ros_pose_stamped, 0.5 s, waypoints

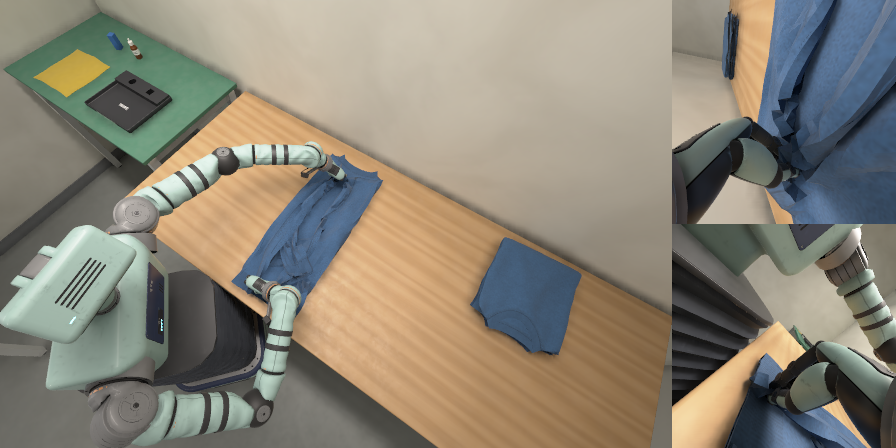R 318 68 22, -29 31 -91, -62 66 42, 0, tips 12 30 105, 18 41 105, 4 42 108. L 718 433 29, 27 44 -86, -73 68 12, 0, tips 13 -33 104, 18 -42 105, 3 -38 105. Base. Camera 532 -246 1048, 11 42 -90, 97 -23 1
right_pose: {position: {x: 0.3180, y: 0.0680, z: 0.0221}, orientation: {x: 0.357, y: -0.909, z: -0.200, w: 0.080}}
right_gripper: {position: 0.0000}
right_thumb: {thumb_x: 0.0121, thumb_y: 0.0297, thumb_z: 0.1047}
right_index: {index_x: 0.0181, index_y: 0.0406, index_z: 0.1050}
right_middle: {middle_x: 0.0035, middle_y: 0.0421, middle_z: 0.1075}
left_pose: {position: {x: 0.7185, y: 0.4325, z: 0.0291}, orientation: {x: -0.369, y: 0.890, z: 0.157, w: 0.217}}
left_gripper: {position: 0.0000}
left_thumb: {thumb_x: 0.0129, thumb_y: -0.0326, thumb_z: 0.1044}
left_index: {index_x: 0.0181, index_y: -0.0418, index_z: 0.1054}
left_middle: {middle_x: 0.0035, middle_y: -0.0380, middle_z: 0.1049}
base: {forward: 0.0000, left: 0.0000, turn_left: 0.000}

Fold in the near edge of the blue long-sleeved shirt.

right_pose: {position: {x: 0.3234, y: 0.0624, z: 0.0248}, orientation: {x: 0.357, y: -0.909, z: -0.200, w: 0.080}}
right_gripper: {position: 0.0391}
right_thumb: {thumb_x: 0.0133, thumb_y: 0.0126, thumb_z: 0.1046}
right_index: {index_x: 0.0171, index_y: 0.0653, index_z: 0.1058}
right_middle: {middle_x: 0.0034, middle_y: 0.0648, middle_z: 0.1056}
left_pose: {position: {x: 0.7236, y: 0.4267, z: 0.0311}, orientation: {x: -0.369, y: 0.890, z: 0.157, w: 0.217}}
left_gripper: {position: 0.0391}
left_thumb: {thumb_x: 0.0131, thumb_y: -0.0136, thumb_z: 0.1040}
left_index: {index_x: 0.0179, index_y: -0.0648, index_z: 0.1044}
left_middle: {middle_x: 0.0033, middle_y: -0.0631, middle_z: 0.1046}
base: {forward: 0.0000, left: -0.0001, turn_left: 0.000}
